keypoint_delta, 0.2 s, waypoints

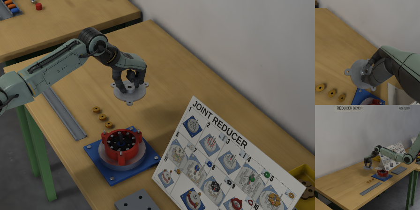R -95 1007 1256, 0 100 0, 85 0 53, 16, tips 20 32 148, 20 81 150, 8 54 75, -14 52 67. Base. Camera 1975, 0 66 76, 100 0 0

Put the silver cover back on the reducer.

R491490381511500506485500490t502519495i503480495m500500500r500500500 B500500500
